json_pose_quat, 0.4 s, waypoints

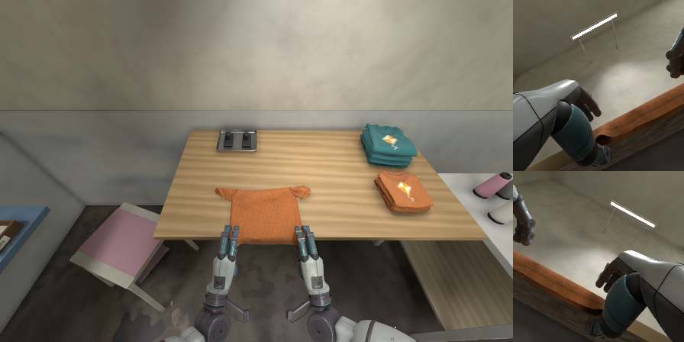R 481 -149 -2, 98 13 -17, 17 3 98, 65, tips 21 15 153, 30 100 154, 6 100 154. L 480 78 2, 97 -14 -18, -18 2 -98, 65, tips 22 -15 153, 30 -100 154, 6 -100 155. Base. Head 0 48. Camera 189 0 672, 67 0 -74, 0 -100 0
{"right": {"position": [0.481, -0.149, -0.002], "rotation": [0.425, 0.500, 0.580, 0.482], "gripper": 0.065, "thumb": [0.021, 0.015, 0.153], "index": [0.030, 0.100, 0.154], "middle": [0.006, 0.100, 0.154]}, "left": {"position": [0.480, 0.078, 0.002], "rotation": [0.419, -0.506, 0.577, -0.485], "gripper": 0.065, "thumb": [0.022, -0.015, 0.153], "index": [0.030, -0.100, 0.154], "middle": [0.006, -0.100, 0.155]}, "base": [0.000, 0.000, 0.000], "head": [0.000, 0.837]}

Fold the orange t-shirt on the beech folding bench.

{"right": {"position": [0.476, -0.149, 0.000], "gripper": 0.061, "thumb": [0.021, 0.019, 0.153], "index": [0.030, 0.097, 0.154], "middle": [0.006, 0.097, 0.154]}, "left": {"position": [0.475, 0.079, 0.003], "gripper": 0.060, "thumb": [0.022, -0.019, 0.153], "index": [0.030, -0.097, 0.154], "middle": [0.006, -0.097, 0.155]}}
